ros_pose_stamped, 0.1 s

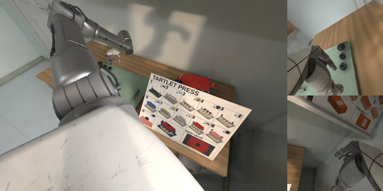R 573 -41 542, 0 0 -100, 100 0 0, 104, tips 9 -10 133, 25 112 135, 7 113 135, -11 113 131. L 303 813 76, 0 -1 -100, 78 -63 0, 25, tips 14 -22 134, 17 -80 136, 7 -47 80, -11 -44 71. Base. Head 58 53. Camera 95 66 650, 32 51 -80, 84 -54 0
right_pose: {position: {x: 0.5733, y: -0.0412, z: 0.5415}, orientation: {x: -0.707, y: -0.707, z: 0.001, w: 0.001}}
right_gripper: {position: 0.1037}
right_thumb: {thumb_x: 0.0088, thumb_y: -0.0099, thumb_z: 0.1331}
right_index: {index_x: 0.0249, index_y: 0.1123, index_z: 0.1349}
right_middle: {middle_x: 0.0065, middle_y: 0.1127, middle_z: 0.1353}
right_ring: {ring_x: -0.0114, ring_y: 0.1131, ring_z: 0.1313}
left_pose: {position: {x: 0.3034, y: 0.8127, z: 0.0762}, orientation: {x: 0.902, y: 0.432, z: -0.003, w: 0.002}}
left_gripper: {position: 0.0252}
left_thumb: {thumb_x: 0.0138, thumb_y: -0.0220, thumb_z: 0.1345}
left_index: {index_x: 0.0165, index_y: -0.0799, index_z: 0.1356}
left_middle: {middle_x: 0.0067, middle_y: -0.0469, middle_z: 0.0804}
left_ring: {ring_x: -0.0110, ring_y: -0.0436, ring_z: 0.0713}
base: {forward: 0.0000, left: 0.0000, turn_left: 0.000}
head: {pan: 1.006, tilt: 0.921}

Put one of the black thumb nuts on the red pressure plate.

right_pose: {position: {x: 0.5729, y: -0.0408, z: 0.5421}, orientation: {x: -0.707, y: -0.707, z: 0.001, w: 0.001}}
right_ring: {ring_x: -0.0114, ring_y: 0.1130, ring_z: 0.1314}
left_pose: {position: {x: 0.2913, y: 0.8284, z: 0.0726}, orientation: {x: 0.863, y: 0.505, z: 0.000, w: 0.000}}
left_gripper: {position: 0.0257}
left_thumb: {thumb_x: 0.0138, thumb_y: -0.0216, thumb_z: 0.1347}
left_index: {index_x: 0.0165, index_y: -0.0800, index_z: 0.1356}
left_middle: {middle_x: 0.0067, middle_y: -0.0469, middle_z: 0.0805}
left_ring: {ring_x: -0.0110, ring_y: -0.0436, ring_z: 0.0706}
base: {forward: 0.0001, left: 0.0000, turn_left: 0.000}
